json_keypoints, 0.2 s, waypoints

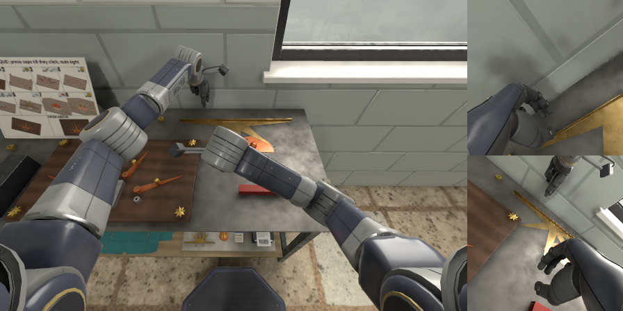R 438 31 121, 0 0 -100, 100 -1 0, 19, tips 15 30 124, 24 64 125, 6 63 125, -10 41 66, -21 39 60. L 756 118 108, -7 0 -100, -100 0 7, 19, tips 15 -30 124, 24 -64 126, 7 -64 126, -10 -40 66, -21 -39 60. Base. Head 0 53. Camera 109 0 597, 60 0 -80, 0 -100 0
{"right": {"points": [438.8, 30.3, 240.6, 418.9, 31.1, 120.7, 457.8, 30.6, 120.5], "thumb": [15.0, 29.7, 124.2], "index": [23.7, 63.6, 125.4], "middle": [6.4, 63.4, 125.3], "ring": [-10.1, 40.5, 66.0], "little": [-21.3, 39.3, 59.9]}, "left": {"points": [764.1, 117.7, 227.6, 736.5, 118.1, 109.2, 775.0, 118.3, 106.5], "thumb": [14.8, -30.1, 124.2], "index": [24.0, -63.8, 125.8], "middle": [6.5, -63.8, 125.5], "ring": [-10.1, -40.4, 66.2], "little": [-21.5, -39.1, 59.7]}, "base": [0.0, 0.0, 0.000], "head": [0.001, 0.920]}

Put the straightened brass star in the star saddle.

{"right": {"points": [439.0, 30.0, 203.6, 419.0, 30.7, 83.6, 458.1, 30.2, 83.5], "thumb": [15.4, 30.3, 124.2], "index": [23.8, 63.8, 125.5], "middle": [6.5, 63.6, 125.4], "ring": [-10.2, 40.8, 66.2], "little": [-21.0, 38.9, 59.3]}, "left": {"points": [763.5, 118.4, 189.8, 736.1, 117.9, 71.3, 774.7, 118.3, 68.7], "thumb": [14.6, -29.9, 124.3], "index": [24.0, -63.7, 125.8], "middle": [6.5, -63.9, 125.6], "little": [-21.2, -39.2, 59.8]}, "base": [0.1, -0.3, 0.000]}
